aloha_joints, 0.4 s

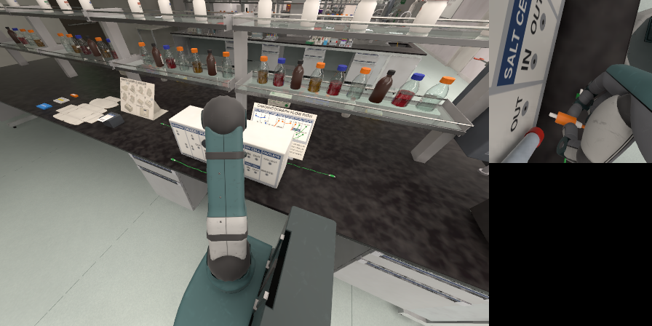R joints 64 29 130 -1 145, 274 -431 885, 64 -54 -55, -58 14 -81, 0, tips 15 37 106, 18 58 107, 6 46 62. Torso joints 642. Base. Head -66 46. Camera -27 99 1595, 29 -64 -72, -91 -41 0
[1.125, 0.500, 2.273, -0.023, 2.526, 0.00, 0.015, 0.037, 0.106, 0.018, 0.058, 0.107, 0.006, 0.046, 0.062, 0.642, 0.000, 0.000, 0.000, -1.149, 0.798]

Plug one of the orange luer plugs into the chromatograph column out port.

[1.130, 0.506, 2.242, 0.027, 2.490, 0.00, 0.017, 0.045, 0.101, 0.019, 0.051, 0.103, 0.006, 0.046, 0.062, 0.642, 0.000, 0.000, 0.000, -1.147, 0.798]
